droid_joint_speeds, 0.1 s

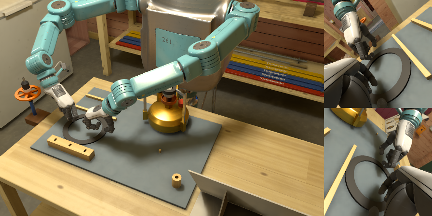R joints 90 47 -96 74 119 -52 -56, 573 -239 33, 0 0 -100, 35 94 0, 18, tips 17 24 106, 17 70 107, 6 44 75. L joints 94 -4 -108 44 125 -44 -43, 582 -97 32, 0 0 -100, -23 97 0, 18, tips 17 -24 106, 17 -70 107, 6 -44 74. Torso joints 285. Base. Camera 1205 430 792, -70 -32 -64, -43 90 1

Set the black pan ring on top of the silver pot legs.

[-0.13, -0.05, 0.00, -0.09, 0.01, 0.08, -0.11, 0.81, 0.000, 0.000, 0.000, 0.000, 0.000, 0.000, 0.000, 0.000, 0.000, -0.21, 0.05, 0.24, 0.00, -0.35, -0.01, 0.02, 0.81, 0.000, 0.000, 0.000, 0.000, 0.000, 0.000, 0.000, 0.000, 0.000, 0.002, 0.000, 0.000, 0.00]
